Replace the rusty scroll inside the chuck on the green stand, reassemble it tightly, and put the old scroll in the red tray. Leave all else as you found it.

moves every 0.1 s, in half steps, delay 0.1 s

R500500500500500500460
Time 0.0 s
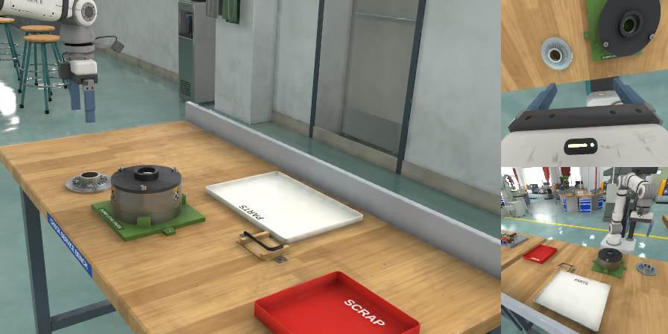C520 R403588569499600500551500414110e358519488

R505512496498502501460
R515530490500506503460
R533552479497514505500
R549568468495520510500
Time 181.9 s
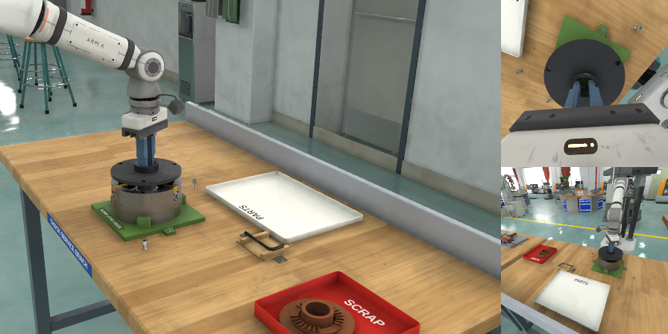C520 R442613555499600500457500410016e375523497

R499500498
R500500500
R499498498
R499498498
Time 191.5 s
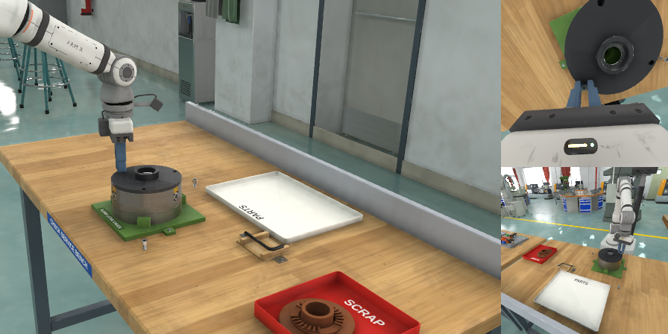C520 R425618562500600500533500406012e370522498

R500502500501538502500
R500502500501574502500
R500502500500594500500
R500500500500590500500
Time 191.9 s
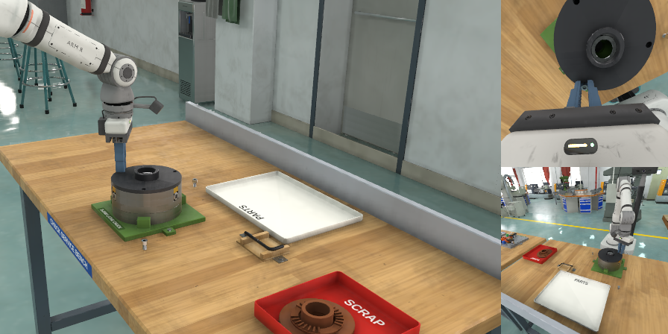C520 R425618562499600500499500400012e370522498

R500496500500558500500
R500492500500524500500
R500490500
hold
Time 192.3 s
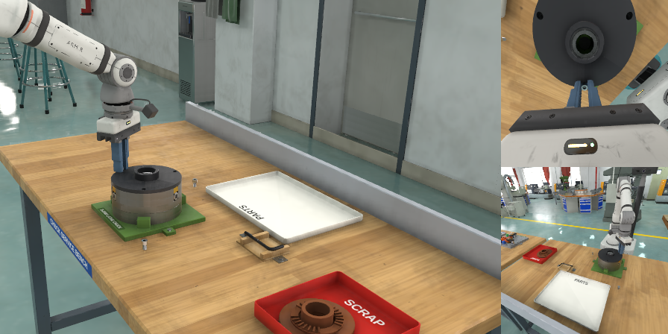C520 R425618562499600500465500406012e370522498

hold
R500494500
R500498500502500499510
hold
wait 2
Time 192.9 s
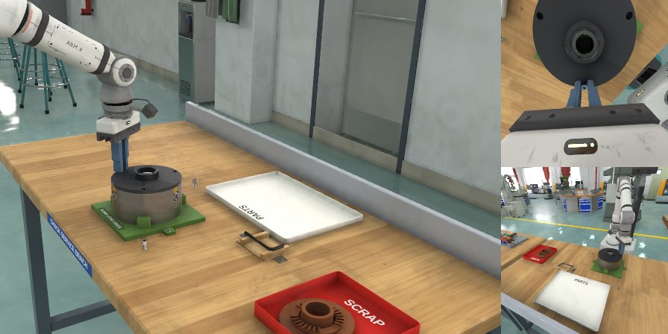C520 R425618562500600501465500406016e370522498

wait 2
R500498500
R503482503500498500500
R509466508500496500505
R532468528498484501500
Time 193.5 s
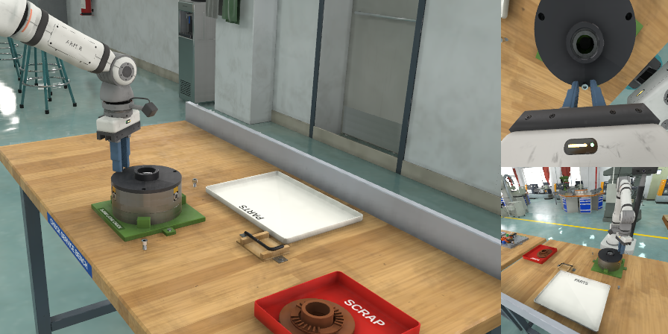C520 R426617562500600501465501406022e369521497

R559480552498472501500
R578496570500462500500
R581506575500460500500
R580524573500460500500
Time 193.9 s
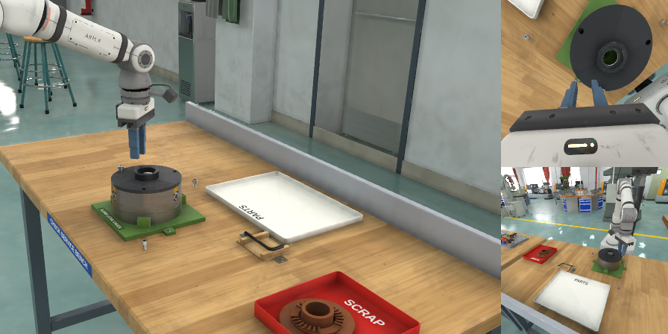C520 R436612572499600500483500401027e377525506

R578544570499462498500
R574560566500464497500
R568566563502468499500
R563566557502470499500
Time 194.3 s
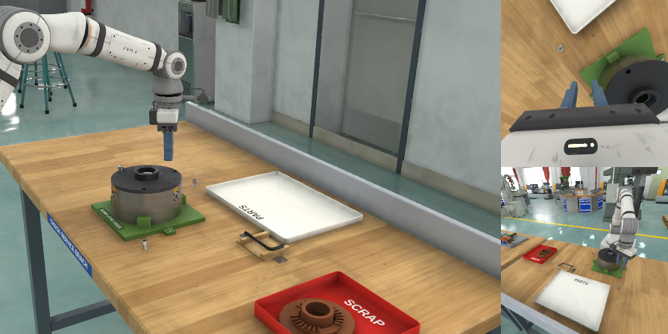C520 R452620587499600499511499401027e392537521

R558560551502472499500
R543546540502478499500
R531532529502486499500
R515516514502492499500
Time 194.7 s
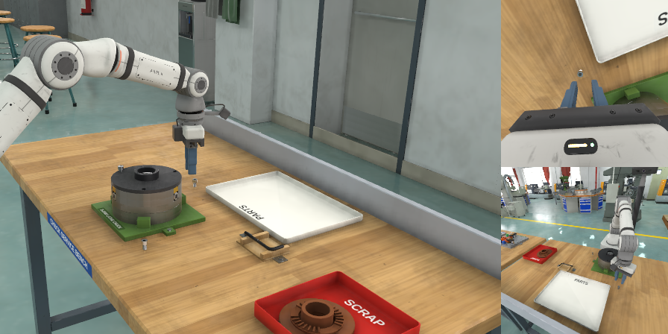C520 R464632598499600500530500405027e403551531

hold
hold
hold
hold
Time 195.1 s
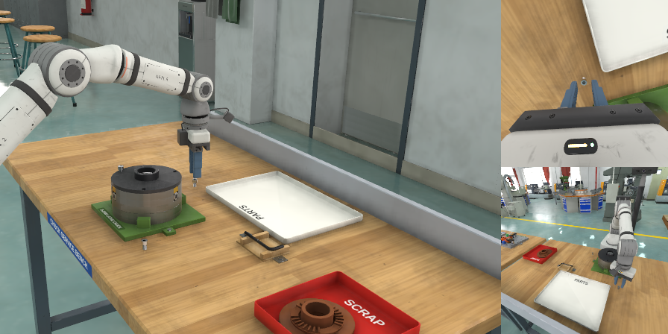C520 R466634600500600500533500406027e404554533

hold
R500498500
hold
R500498500
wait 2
R498510501
R498522501
R497530500
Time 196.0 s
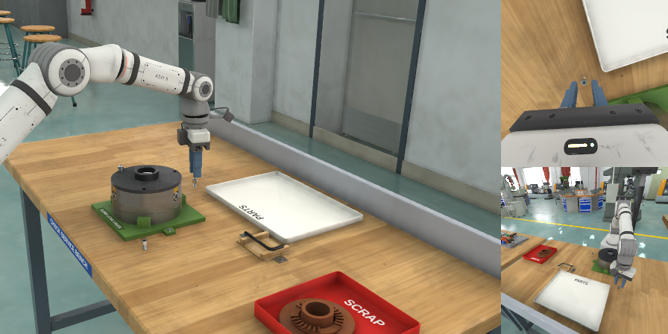C520 R466635600500600500533500406027e404554533

R497526500
R497516500
hold
hold
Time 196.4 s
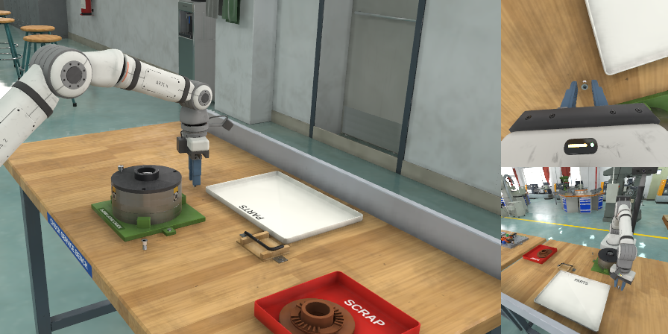C520 R465640600500600500533500406027e405555534

R500498500500500500473
hold
hold
hold
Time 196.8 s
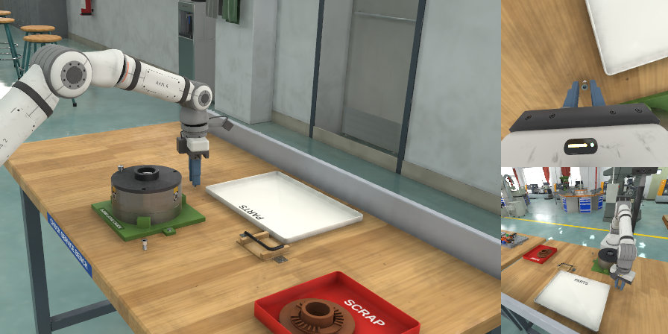C520 R465640600500600500533500406016e405555534

hold
hold
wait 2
R500476497
R498450491
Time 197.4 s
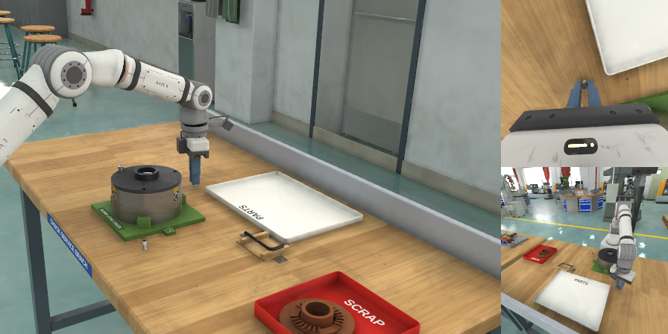C520 R465640600500600500533500406012e405555534

R491426465
R483418438
R476416415
R474420403
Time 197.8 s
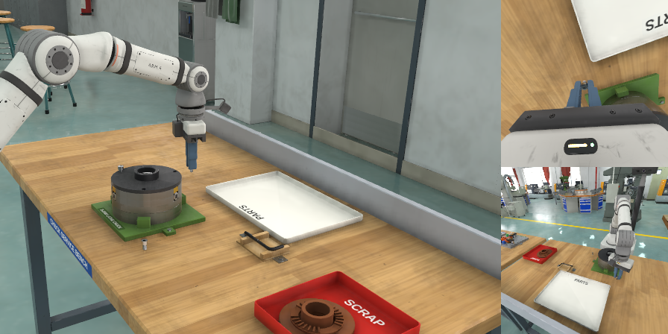C520 R463625591500600501533501406012e401547527

R473434399
R474448400
R476472418
R483492441498500501500
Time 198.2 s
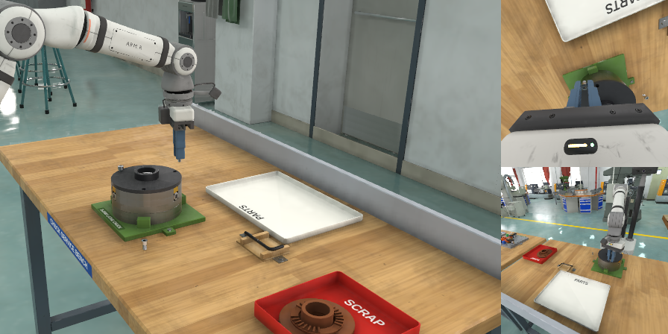C520 R458612571500600501533501406012e391533512

R491502468
R498502489
hold
hold
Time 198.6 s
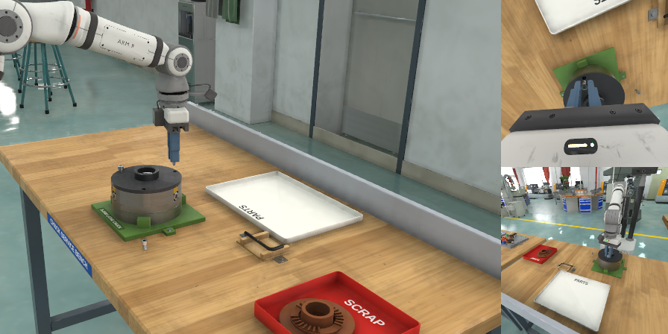C520 R456612565500600500533500406012e387529507

hold
R501508502
R501516502
R501518502
R500514500
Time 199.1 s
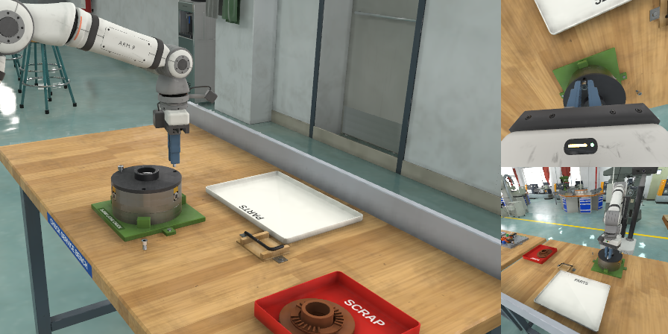C520 R456614565500600500533500406012e388530507

R500512500
R500512500
hold
R500502500
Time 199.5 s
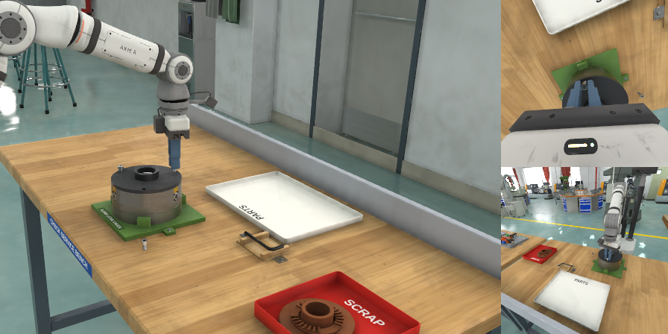C520 R456617565500600500533500406012e388530508

hold
hold
R499502498
R499504498
R500506500
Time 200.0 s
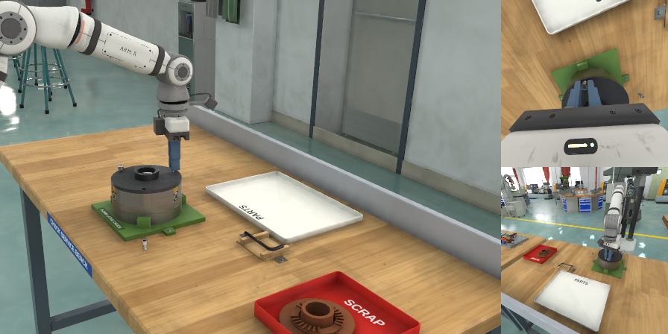C520 R456617565500600500533500406012e388530508

R500506500
R500504500
R500502500500506500500
R500502500501538502500
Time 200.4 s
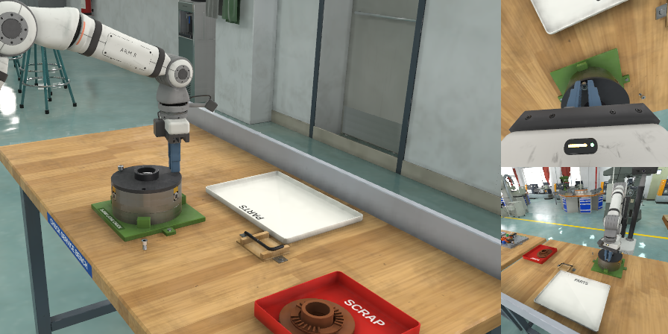C520 R456618565500600500533500406012e389530508

R500502500501574502500
R500502500500594500500
R500500500500590500500
R500496500500558500500
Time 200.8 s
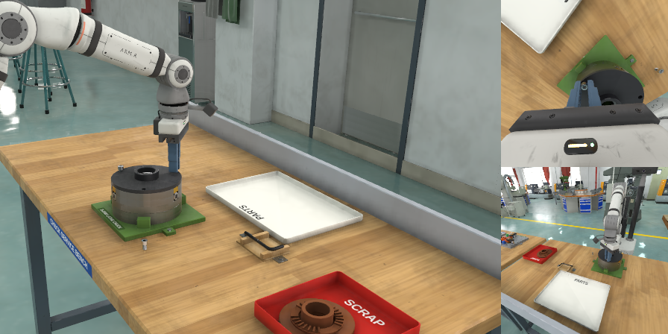C520 R456618565500600501482500402012e389530508

R500492500
R500490500500504500500
hold
hold
R500494500
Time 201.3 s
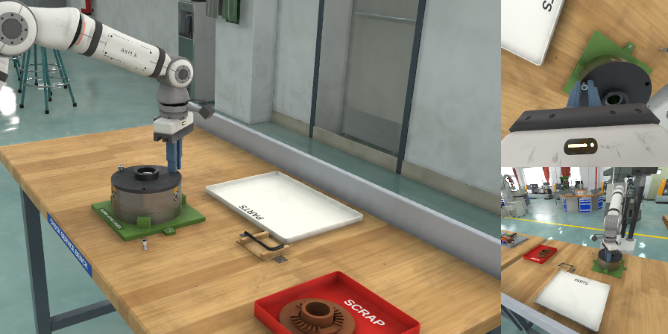C520 R456618565499600500465500406012e389530508

R500498500500500500510
hold
hold
hold
R499498498
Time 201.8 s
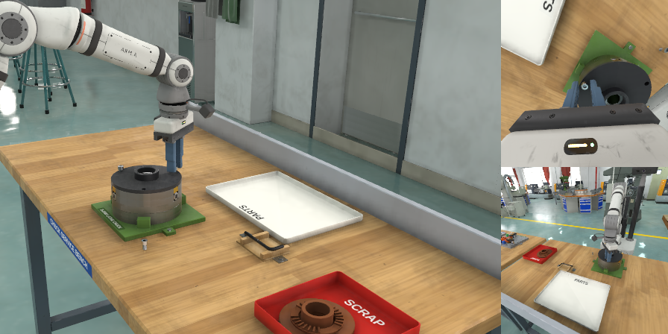C520 R456618565499600500465500406022e389530508

R499482496500498500500
R498466489500496500505
R492468457500484500500
R484480421500470500500
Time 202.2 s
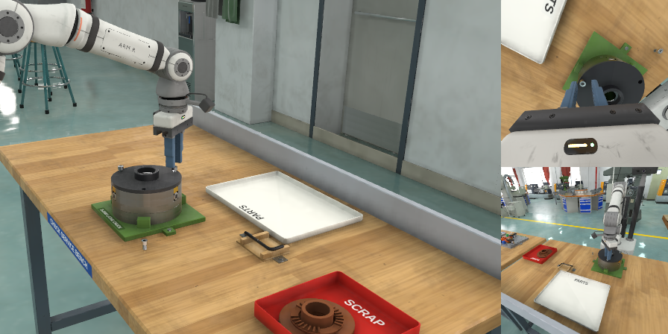C520 R456613563499600500467500405027e388529507

R480488395500462500500
R479494388500458500500
R479508388499456498500
R480522390497458500500
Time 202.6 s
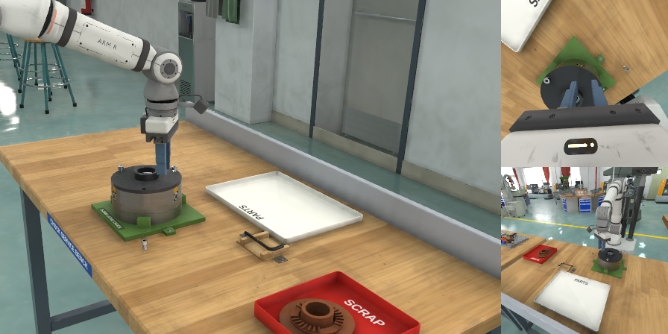C520 R452612542499600501495501400027e379524495

R482546401497462500500
R486568414498468501500
R486578427500472500500
R487574437500476500500
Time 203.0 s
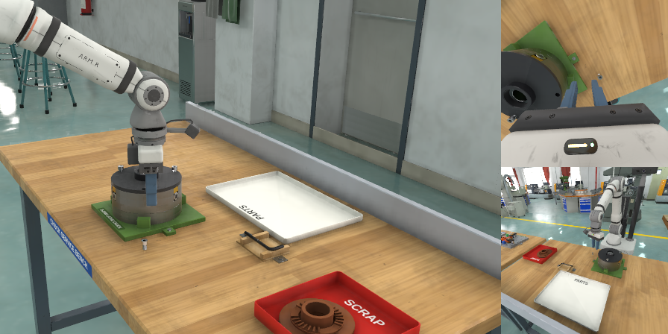C520 R449623522499600500521501402027e374521488

R492558451499482498500
R495540467497488500500
R497520484497492500500
R498506494500498500500
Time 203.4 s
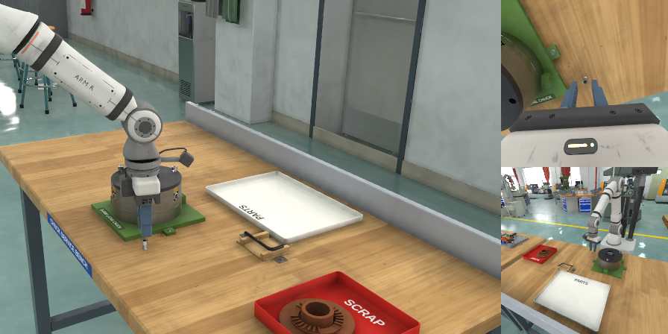C520 R447634513500600500533500406027e376521486

hold
R500500500500500500500
hold
R500512500
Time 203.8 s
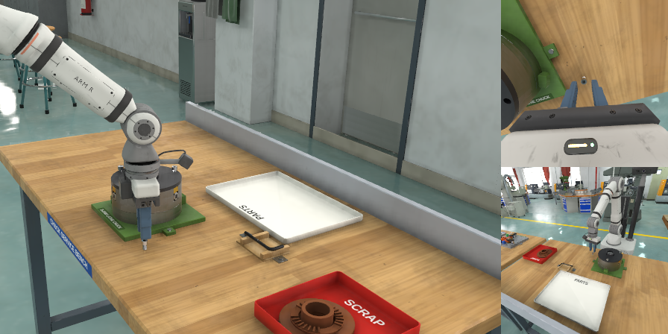C520 R447634512500600500533500406027e376521486

R500522500
R498528501
R498524501
R498516501
